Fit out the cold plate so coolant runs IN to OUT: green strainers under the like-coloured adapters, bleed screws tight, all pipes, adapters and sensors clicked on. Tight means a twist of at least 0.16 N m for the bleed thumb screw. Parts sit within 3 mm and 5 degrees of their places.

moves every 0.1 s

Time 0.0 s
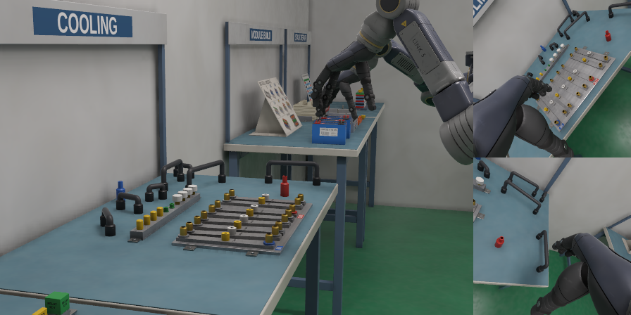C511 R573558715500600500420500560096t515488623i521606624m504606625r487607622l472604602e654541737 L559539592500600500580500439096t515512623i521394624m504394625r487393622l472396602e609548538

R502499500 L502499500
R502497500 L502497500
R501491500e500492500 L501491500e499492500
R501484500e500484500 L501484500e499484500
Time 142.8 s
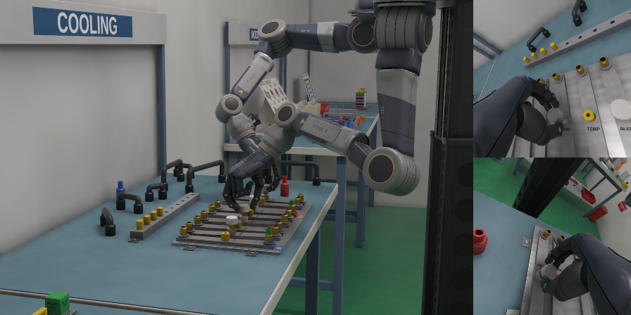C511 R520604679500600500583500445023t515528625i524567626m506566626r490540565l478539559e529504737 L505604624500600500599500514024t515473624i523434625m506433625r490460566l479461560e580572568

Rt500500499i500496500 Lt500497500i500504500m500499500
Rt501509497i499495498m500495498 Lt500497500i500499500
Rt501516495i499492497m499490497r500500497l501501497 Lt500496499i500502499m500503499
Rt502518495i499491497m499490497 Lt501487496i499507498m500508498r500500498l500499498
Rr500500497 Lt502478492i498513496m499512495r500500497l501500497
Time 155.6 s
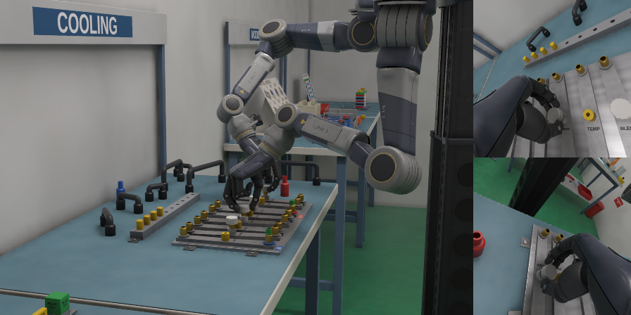C511 R520604679499600499580500441023t515528624i524566625m507567626r490540566l478540559e530504738 L505604624500600500599500515021t515471625i524436626m506434626r490460566l478461560e581572569

Rt500503500i500498500 Lt500498499i500502499m500502499
Rt500503501i499501500 Lt501485496i499507498m500508497r500500498l501500498
Rt500501500i499498499m500498499 Lt502476491i498511496m499512495r500500497
Rt501513496i499491498m499492497r500500498l501500499 Lt502477492l501500497
Rt502521492i498486496m499488495r500500497l501500497 Lr500500497
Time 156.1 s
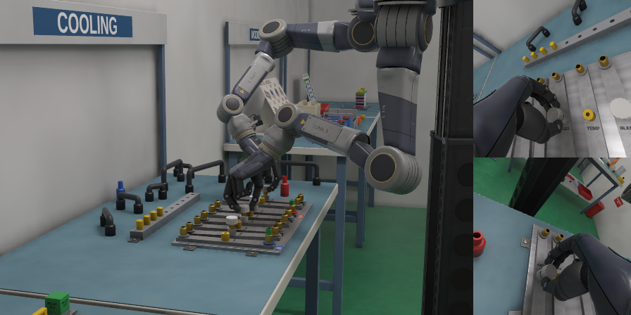C511 R520604679499600499580500441019t515531624i524564625m506566625r490540565l479540559e530503738 L505604624501600500599500514018t515469624i524437625m506435625r490460563l479461557e581572569

R501500500500501500500 L501499500500501500500i498511497m500512496r500500497l501500497
R501500500500516500500t502520493i498487496m500489496r500500497l501500498 L500499500500517500500
R501500499500534500500r500500497l501500498 L501499500500538500500r500500497l500500498
R501500499500543500500t502523492i498486496m500488496l500500498 L502500500500549500500t503474490i498511496m499512495l500500498
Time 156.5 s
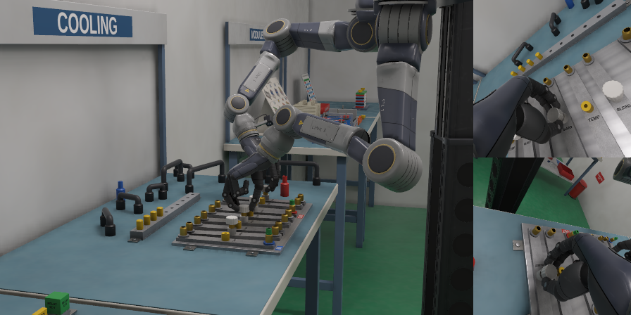C511 R520605679500600500563500422018t515531624i524563625m506565625r490540562l479540556e534503743 L505604624500600499599499487018t515470624i524438625m506436625r490460560l479461555e578567558

R501499500500545500500t502521493i498488497m499490497r500500497l500500498 L502500500501551500500t503471488i498513495m499513494r500499497l500500498
R501500500500543500500l500500498 L502500500501547499500t503470488i498514495m499514494l500499498
R500500500499539500500m499490496r500501497l500501498 L502500500501542499500t503469487i497515495m500515494r500499498
R500500500499535501500t503522492i498488496m500490496l500501498 L502500500501539499500r500499498l500499499
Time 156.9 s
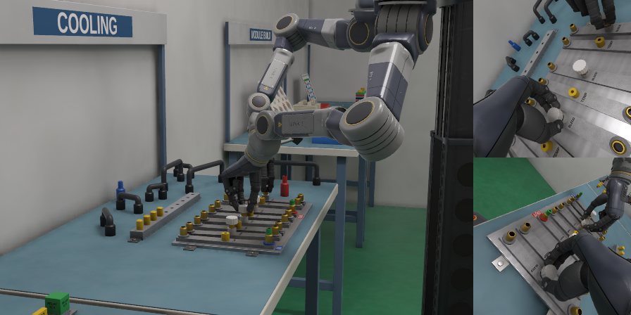C511 R520605678500600500497500400018t514531624i524563626m506564625r490540558l479540553e542499752 L505604623500600499561499421017t515469624i524438625m505436625r490459557l479460552e562546537

R500500500500534501500t503521492i498489496l500501498 L501500500501538499500l500499499
R499500499500533501500r499501499 L501500500500536499500e467469499
R499499499500531501500l500501499 L501500500500534500500i498515494r499498499l500499499
R499499499500528501500t503523492i498489496r500501499e495499495 L501499500501532500500
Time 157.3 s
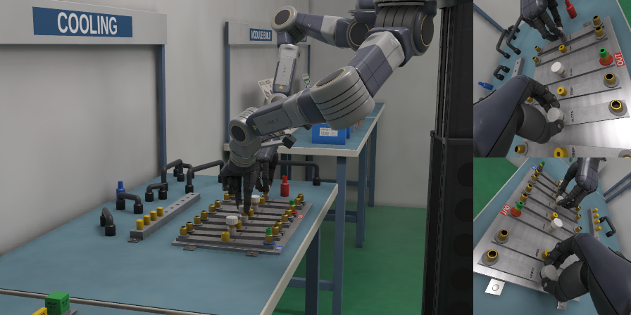C511 R520605678500600500455500411018t515530624i524563625m506564625r490541557l478541551e541493750 L505604623500600498518498402018t516470624i523437625m506436625r490458556l478459551e548532536

R499500500500526500500r500501499e501510501 L501499501501530499500
R499499500500525500500t504527490i497488496m499489496 L501499501501528499500
R500500501500523501500t504530488i497486495m499488495r500501499 L501499500500525499500
R501500501500521501500t504527490i497487496m499489496e508520508 L501499500500522500500
